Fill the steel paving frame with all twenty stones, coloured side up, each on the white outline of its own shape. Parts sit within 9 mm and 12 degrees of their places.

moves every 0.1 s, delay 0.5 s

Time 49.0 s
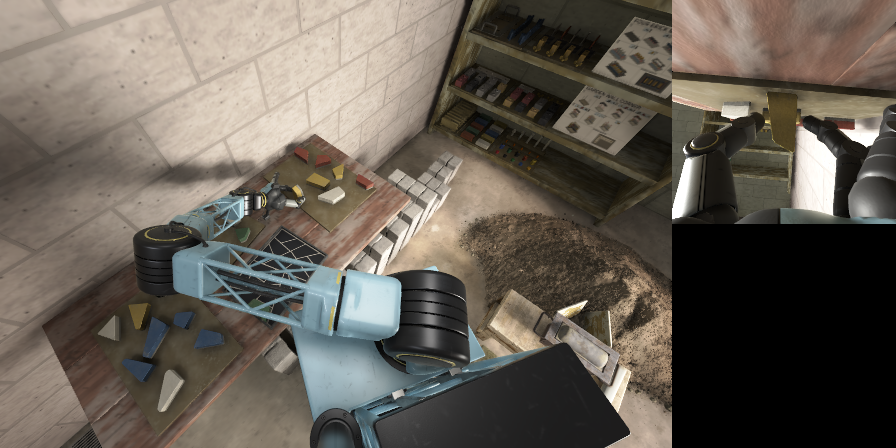C559 R456742434558557558428503569052t500461676i530625657m500536678r470625657e419628306

Rt500505500m500495500
Rt500505500m500495500
Rm500495500
Rt500504500m500495500
Rt500504500m500495500
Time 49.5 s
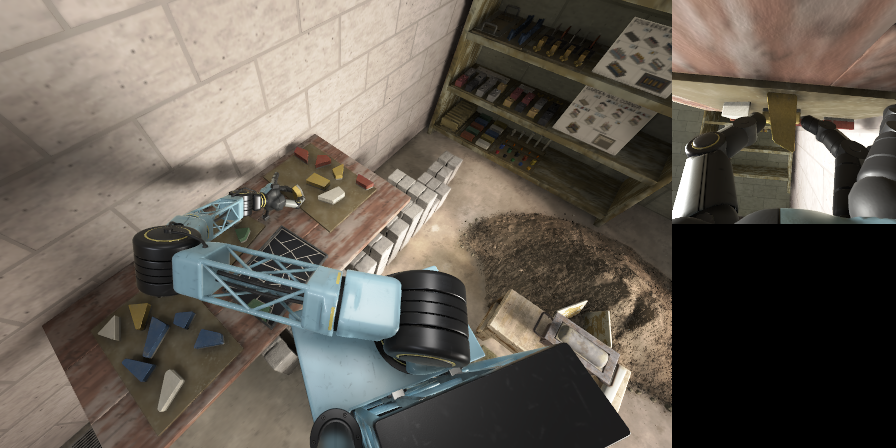C559 R455742434558557558428503569046t500464676i530625657m500533678r470625657e419628306

Rt500499500m500495500
Rt500504499i500498501m500493498r500498502
Rt500510497i500493506m500485494r500493506
Rt500517495i500493506m500478491r500493506
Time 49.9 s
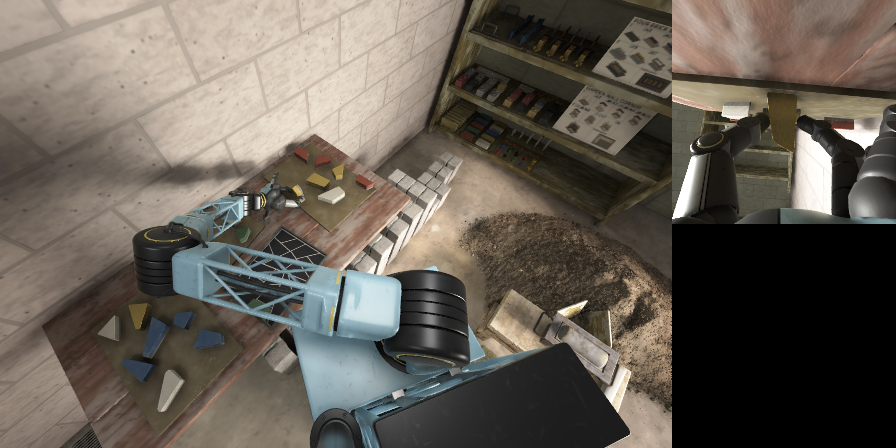C559 R455742434558557558428504569036t500469676i530625657m500528678r470625657e419628306

Rt500516495i500492506r500492506
Rt500516495i500492506m500478492r500492506
Ri500492506r500492506
Ri500492505r500492505
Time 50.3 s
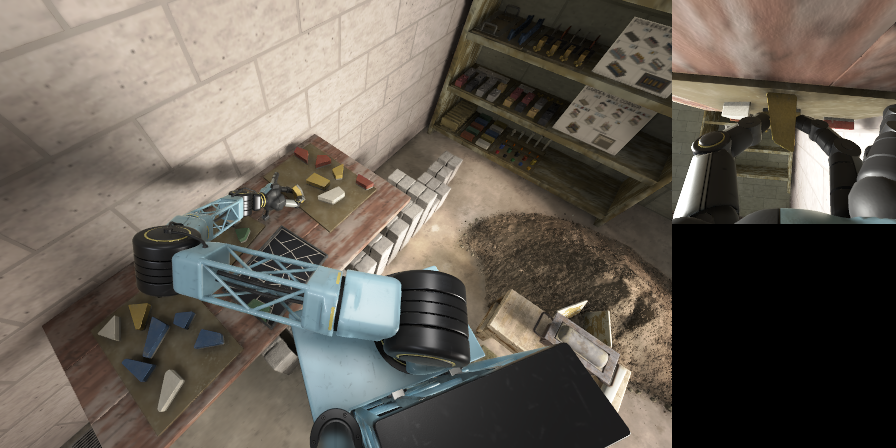C559 R455742434558557558428503569031t500470676i530624657m500524678r470625657e419628306

R501498500i500492505m500477491r500492505
R501492500i500492505r500492505
R500483499i500492505r500492505
R500476498500499501500i500491504r500493504
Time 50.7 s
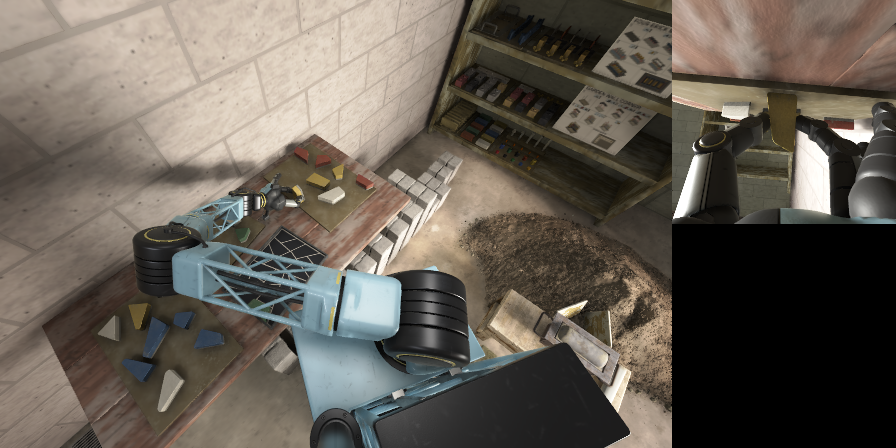C559 R455742434558557558428504569028t500471676i530615665m500523678r470615665e419628306

R499475493498496502500
R497479482494489505500i500495502
R496486472490484507500
R497493466488482508500r500498501e507444492
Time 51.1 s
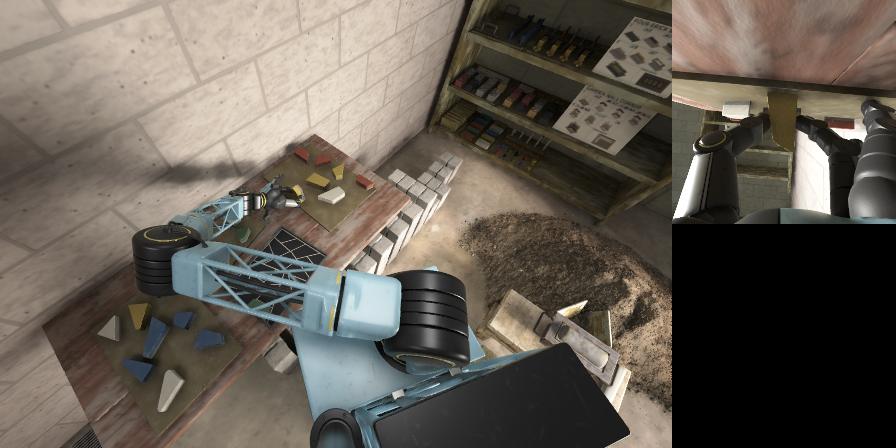C559 R456742434558557558428504569028t500472676i530606670m500523678r470606670e419627306

R497497466487481508500e512445501
R496499466486480507500e518442514
R495498466485480506500
R496498467485480505500
